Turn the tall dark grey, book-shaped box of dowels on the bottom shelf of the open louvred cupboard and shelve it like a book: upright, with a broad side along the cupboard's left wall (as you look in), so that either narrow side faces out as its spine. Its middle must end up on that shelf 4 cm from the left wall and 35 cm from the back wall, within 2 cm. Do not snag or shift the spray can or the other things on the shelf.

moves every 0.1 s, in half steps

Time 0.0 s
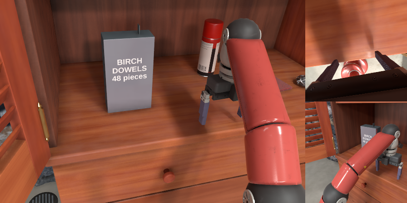C534 R556608390500600500595500532110e560594316

R500498498
R494494504504496506500
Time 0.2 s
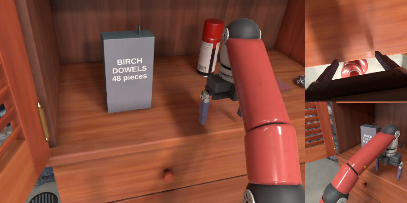C534 R555607390500600501594500533110e560594316

R486486512512490516500
R480480516516484522500
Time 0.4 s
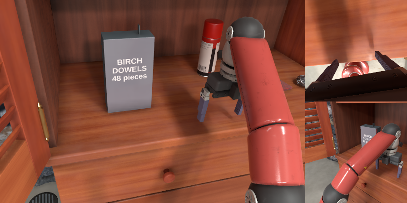C534 R554606392492600506593505537110e561594315

R476476518518482526500
R476476520520482528500
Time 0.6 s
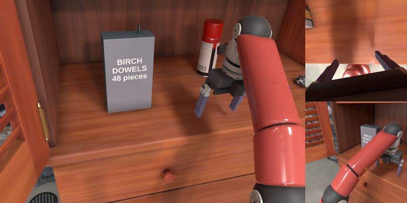C534 R551603395482598511589511544110e563594315

R476476518520482528500
R476476516520482526500
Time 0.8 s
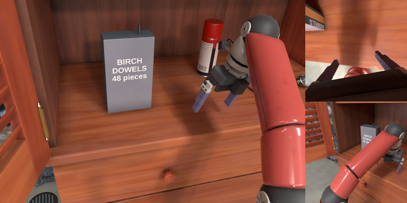C534 R548601396472594517584516551110e565593313

R476476518520482526500
R476476518520482526500
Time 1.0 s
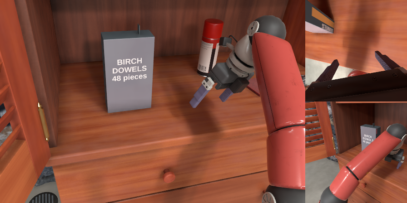C534 R545599399462590522579520558110e567592312

R476478518520482526500
R476478516518482528500
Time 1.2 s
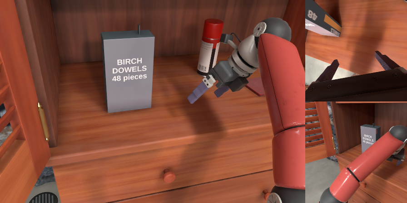C534 R543597400454586524574522563110e568591311

R476478514518482528500
R478478514520482526500
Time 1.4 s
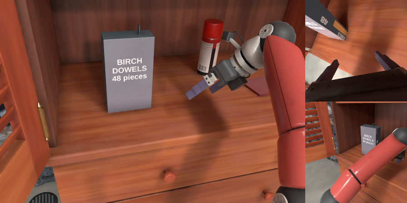C534 R540594402442577527566525571110e570591311

R478478514520482526500
R478478514520482528500
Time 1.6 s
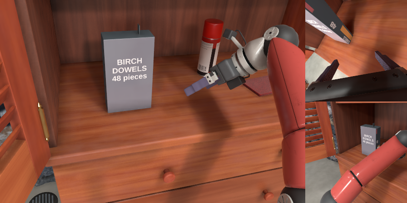C534 R538592404433569528558525577110e572591310

R478480514518482528500
R478478512518482526500
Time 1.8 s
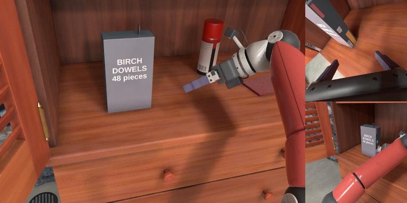C534 R535590406425560527550525583110e574592311

R478480512520480526500
R478482512520482526500
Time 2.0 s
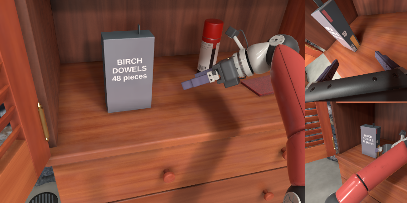C534 R533588407417550526541523588110e576593312

R480482512518482526500
R480480510518482526500
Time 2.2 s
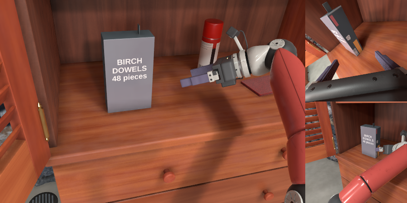C534 R531586409411541523533520592110e577594314

R480482510520482528500
R480482508520482528500
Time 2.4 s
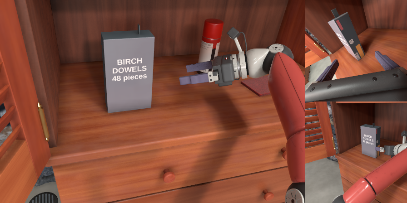C534 R529584410407530520525516595110e579596316

R482484510518482526500
R482482510518482526500
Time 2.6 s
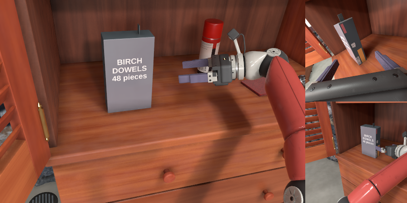C534 R527583411403520515517511598110e580598319

R482484508518482528500
R484486506518482526500
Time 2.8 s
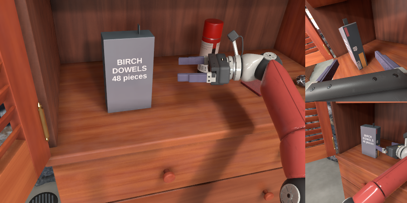C534 R525581412401509509510506599110e581602323

R488488504516484522500
R492490502510490514500
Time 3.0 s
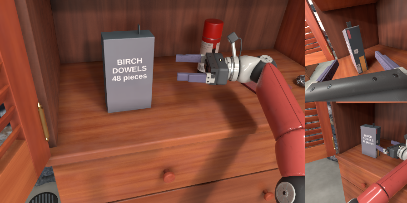C534 R524580413400501504504501600110e582605327

R496494498504496506500
hold
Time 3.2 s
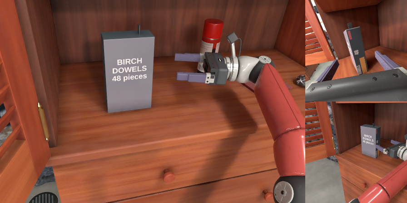C534 R523580413400500503503500600110e581607328

hold
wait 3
R498498496
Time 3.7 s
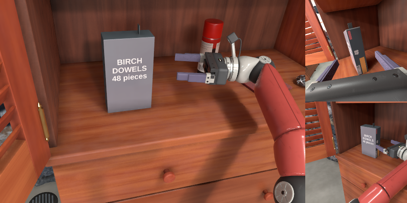C534 R523580413400500503503500600110e582607328

hold
hold
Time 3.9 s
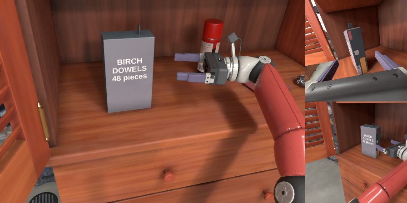C534 R523580413400500503503500600110e582606328

hold
R472506494500496500500
R444512491500492500500
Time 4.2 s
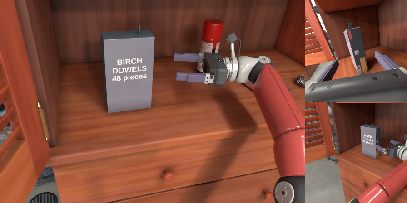C534 R521580413400500502502500600110e581606328

R434512489500492500500
R440510489502494500500
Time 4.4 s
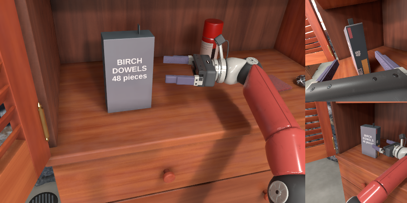C534 R514582412400500499499500600110e578606329

R444506491502496500500
R448504495500498500500
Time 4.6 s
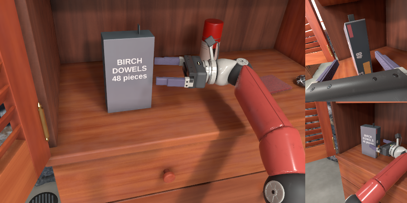C534 R508583411400500497497500600110e576606329

R456500494
R462498492
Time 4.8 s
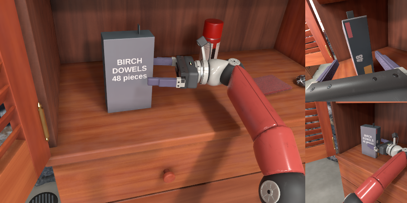C534 R503583411400500497497500600110e574606329

R474498488
R486498482
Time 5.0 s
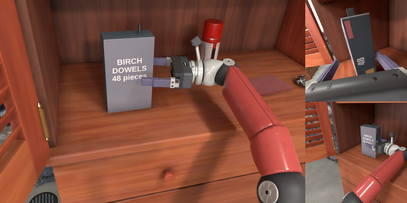C534 R499583410400500497497500600110e573605328

R502496478
R510498478
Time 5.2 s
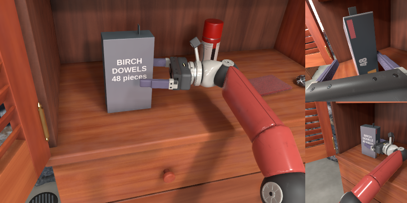C534 R499583408400500497497500600110e574603326

R508498484
hold
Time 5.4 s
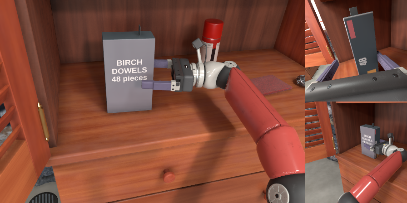C534 R500583406400500497497500600110e575601324

hold
hold
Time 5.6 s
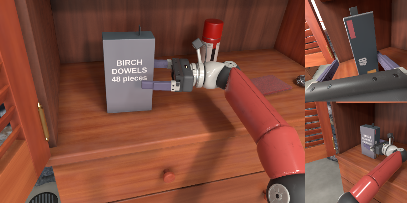C534 R500583406400500497497500600110e575601323

R502498498500500500460
R502498498500500500460
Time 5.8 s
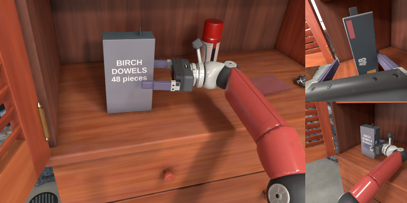C534 R500583406400500497497500600108e575601323

R502498498500500500460
R500498498500500500460
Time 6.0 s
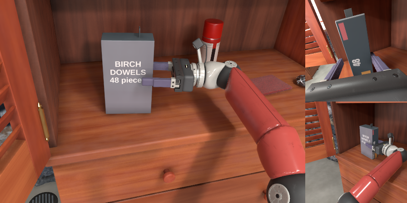C534 R500583406400500497497500600072e575601323

R500500496500500500460
R500500496500500500460
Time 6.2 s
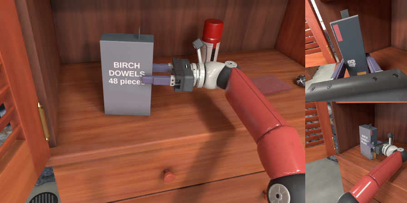C534 R500583406400500497497500600056e575601323

R500498498500500500490
R500498498500498500490
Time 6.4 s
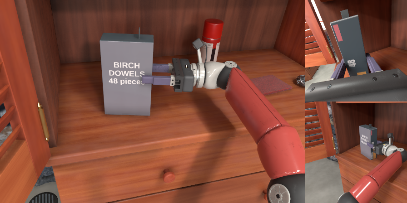C534 R500583406400500497497500600056e575601323

R500498498500500500490
R500498498500500500500
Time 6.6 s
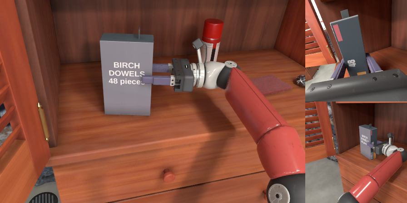C534 R500583406400500497497500600056e575601323

hold
hold
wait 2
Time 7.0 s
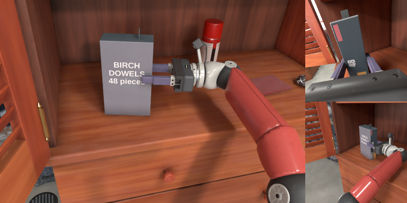C534 R500583406400500497497500600056e575601324

R490484496500506498500
R480472496500512494500
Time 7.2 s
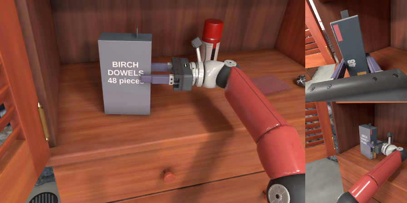C534 R499581406400501500500501600055e574600323

R466466492502518492500
R458472492500524492500
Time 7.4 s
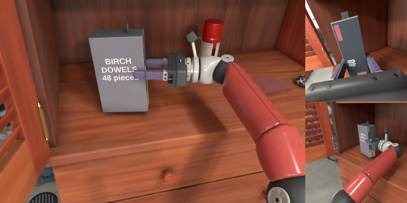C534 R495579405400506507507500600055e572597319

R452476495500530492500
R452478497500534492500
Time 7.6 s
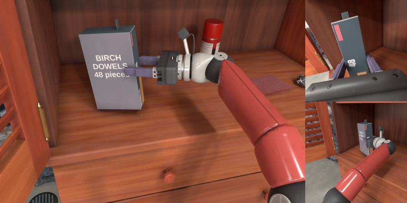C534 R489577405402510519519500598055e569593313

R452480497498536494500
R456484496498536496500
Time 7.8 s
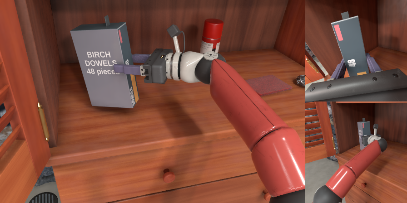C534 R484575405406513532533500595055e566589307

R460488494500534500500
R462494494500536502500
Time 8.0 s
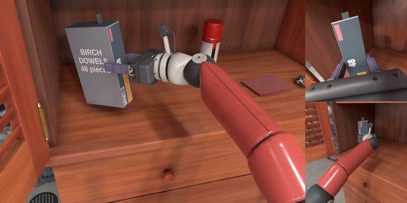C534 R481575405410513541542500591055e563586301

R464498492502536504500
R466500490504536504500
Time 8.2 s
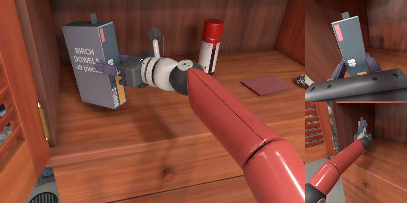C534 R476575404418512556557500582055e561583294

R470504488504536506500
R472506484506534508500
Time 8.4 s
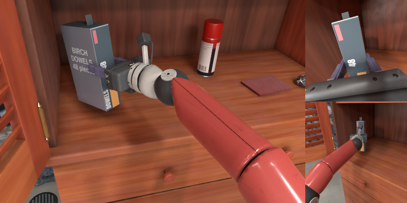C534 R472576403427510567567500574055e559582289

R476510480506534508500
R476510474508534508500
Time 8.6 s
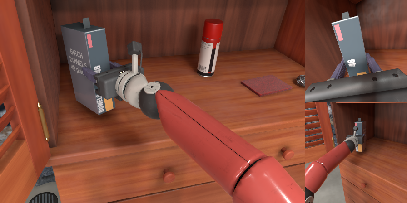C534 R470578401436507576577500564055e557581285

R476506468508534506500
R478504464508534506500
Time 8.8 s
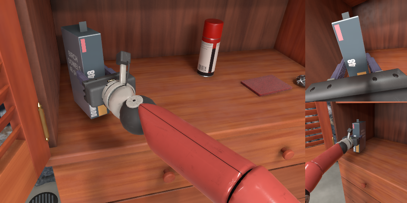C534 R467579398446504584584500554055e556580282

R480502456506534504500
R483498454506532502500
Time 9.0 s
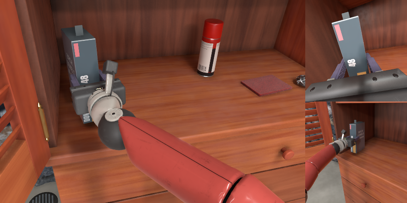C534 R465580394455502589589500545055e554580280

R486498456504526502500
R488498464502520502500
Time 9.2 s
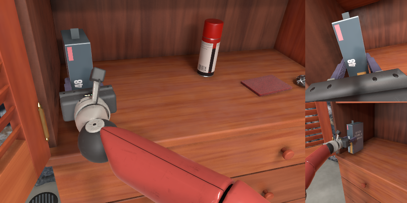C534 R463580388467501594594500533055e553580280

R494496478502510502500
hold
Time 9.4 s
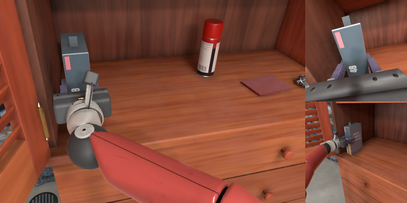C534 R463580386469500595595500531055e552580280

R502500500500500500500
hold
hold
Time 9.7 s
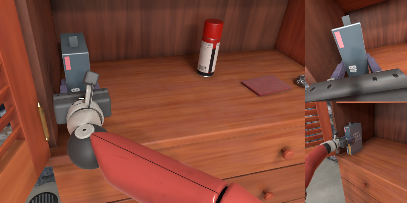C534 R463580387469500595595500531055e552580280

R496494498
R490490498
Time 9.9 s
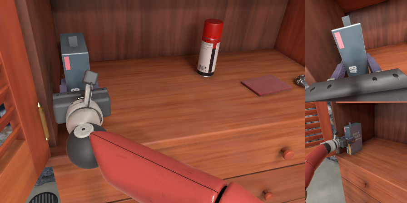C534 R462579387470500595595500530055e551580280

R486490496
R484496496
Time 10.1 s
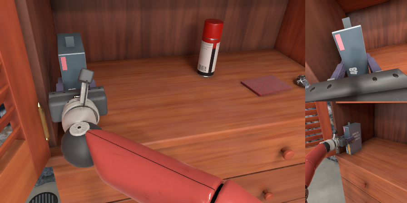C534 R460579386470500595595500530055e551581281

R486500498
R488502498
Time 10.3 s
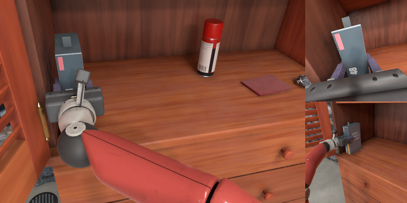C534 R459579387470500595595500530055e550581282

R490502498
R492504498
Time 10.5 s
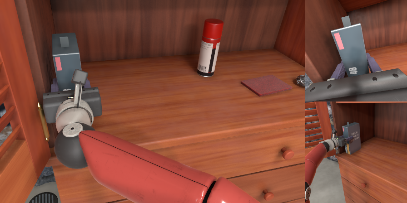C534 R458579386470500595595500530055e549581283

hold
R500504500
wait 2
R502496500500500500500
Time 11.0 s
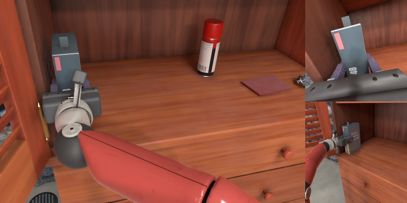C534 R458579386470500595595500530055e549581284

hold
hold
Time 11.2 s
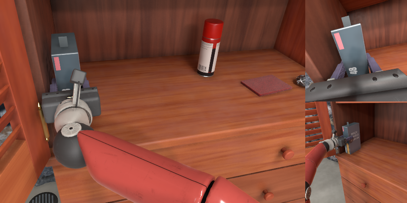C534 R457579386470500595595499530055e549582284

hold
R502496498
hold
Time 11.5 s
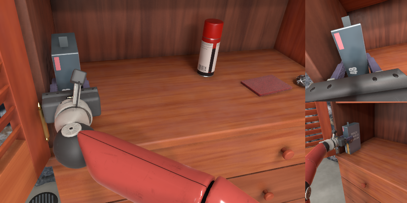C534 R457579386470500595595500530055e549581284

hold
hold
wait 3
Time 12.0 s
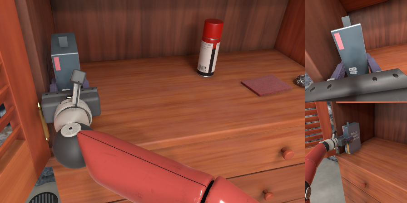C534 R457579386470500595595500530055e549581284

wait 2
R502498498500500500510
R502498498500500500509
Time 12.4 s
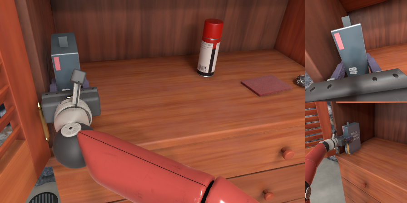C534 R457579386470500595595499530057e549581284

hold
hold
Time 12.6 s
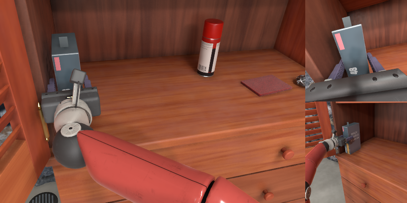C534 R457579386470500595595499530064e549581284

R504500496
R510504482500498502500
